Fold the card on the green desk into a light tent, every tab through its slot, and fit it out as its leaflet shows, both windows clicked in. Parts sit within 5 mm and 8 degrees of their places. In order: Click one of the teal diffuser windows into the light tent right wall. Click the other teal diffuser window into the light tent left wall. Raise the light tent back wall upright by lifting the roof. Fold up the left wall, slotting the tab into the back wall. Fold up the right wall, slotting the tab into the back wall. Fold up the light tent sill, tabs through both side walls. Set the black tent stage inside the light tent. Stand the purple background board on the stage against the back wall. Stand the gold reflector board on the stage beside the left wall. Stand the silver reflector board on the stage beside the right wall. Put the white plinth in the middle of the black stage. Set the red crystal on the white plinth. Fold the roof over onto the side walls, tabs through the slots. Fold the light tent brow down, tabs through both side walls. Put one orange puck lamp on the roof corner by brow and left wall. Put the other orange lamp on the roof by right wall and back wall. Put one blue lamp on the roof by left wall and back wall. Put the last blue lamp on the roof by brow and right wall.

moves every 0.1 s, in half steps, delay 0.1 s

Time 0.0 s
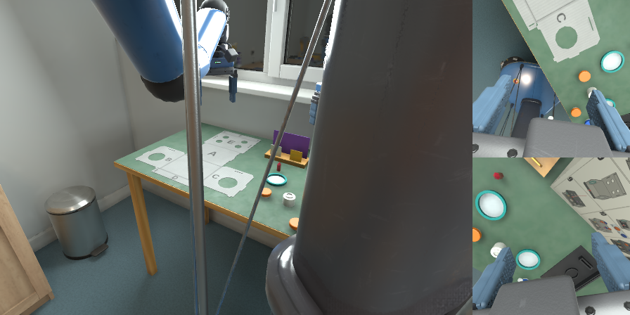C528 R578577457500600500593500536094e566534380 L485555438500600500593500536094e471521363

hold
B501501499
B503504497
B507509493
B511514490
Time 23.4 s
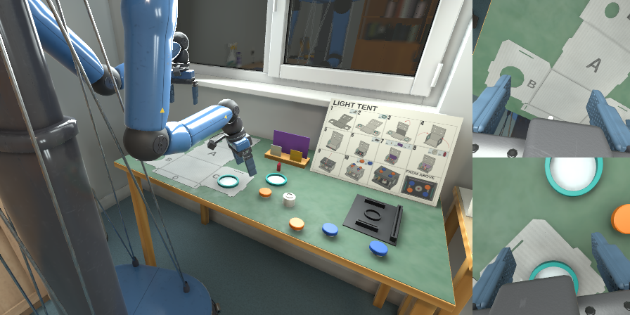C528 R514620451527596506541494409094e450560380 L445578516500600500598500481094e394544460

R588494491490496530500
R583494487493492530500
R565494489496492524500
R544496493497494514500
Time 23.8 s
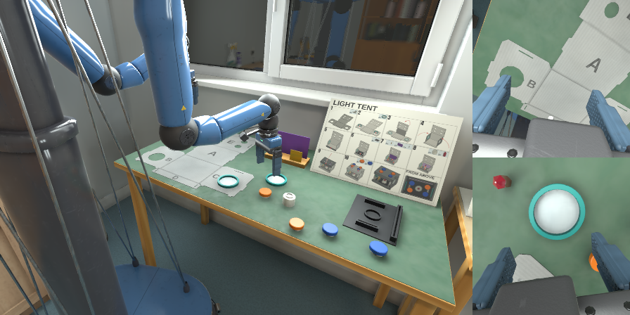C528 R532619450505600501546498411094e464563400 L445578516500600500598500481094e394544460

R521498496
R504498499499500501500
hold
hold
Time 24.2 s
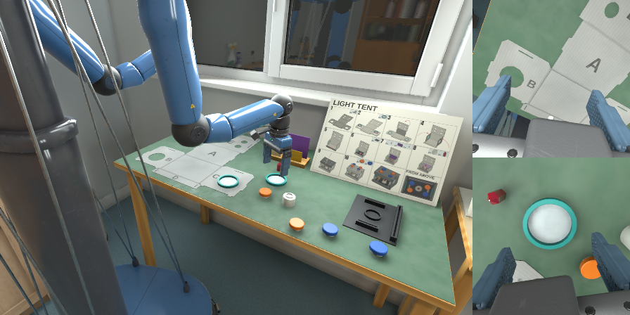C528 R536618449500600500548500412094e470563404 L445578516500600500598500481094e394544460

R506514503
R511530506501502499500
R511534506
R508532503
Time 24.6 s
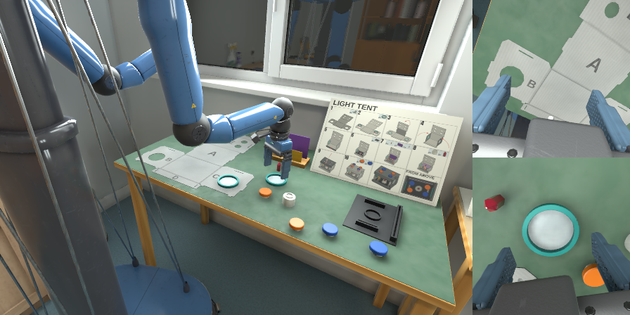C528 R538623450500600500547500412094e471563405 L445578516500600500598500481094e394544460

R504528501
R501524501
R500522500
R500520500
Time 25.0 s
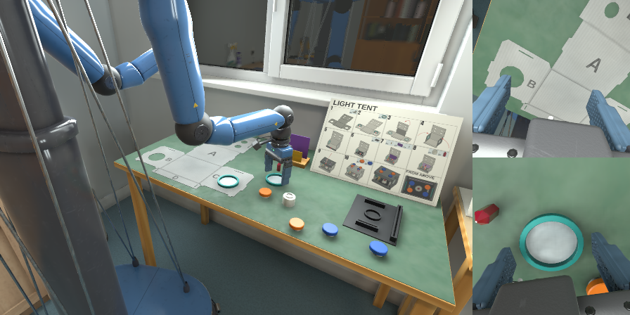C528 R539629450501600500547500412094e472562406 L445578516500600500598500481094e394544460

hold
R500502500
R500500500500500500460
R500500500500500500460
R500498500500500500460
hold
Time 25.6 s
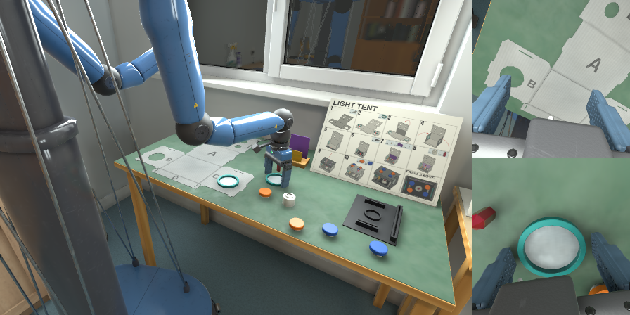C528 R539631450501600500547500412094e473562406 L445578516500600500598500481094e394544460

hold
R499500499500500500460
R500500500500500500490
R500500500500500500490
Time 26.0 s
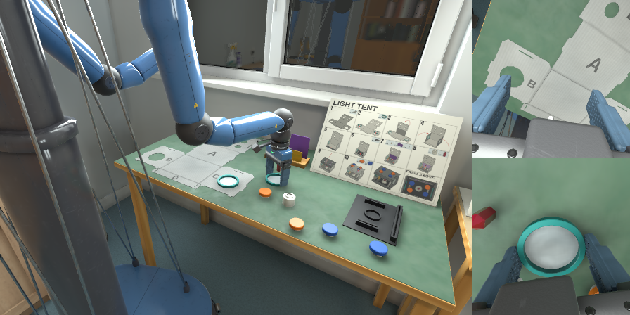C528 R539631450501600500547500412078e473562406 L445578516500600500598500481094e394544460

R500500500500500500490
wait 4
R497478500 L476500504503496497500
R490458504 L451502507506490494500
R465452524 L422504510508484494500
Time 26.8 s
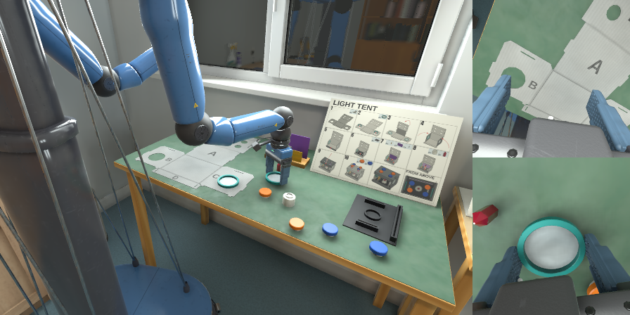C528 R538626451501600500547500412078e472563405 L440579517502600502599498485094e390547459

R436458541499502501500 L401504512510482493500
R418466551497502503500 L393504509511480491500
R411476553 L391502505510476493500
R410484551500500503500 L391500499508476494500
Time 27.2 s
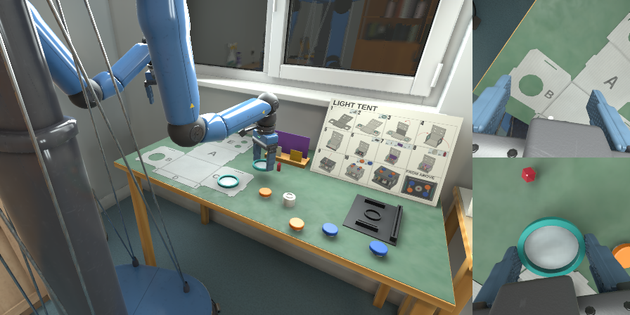C528 R522619461500600498546499411078e467563404 L417579519507599511600493500094e376555451

R408490550500500503500 L392498492508476497500
R405494547497500503500 L394498488508474497500
R404496546 L391496485507472496500
R401498543 L391496482506472497500
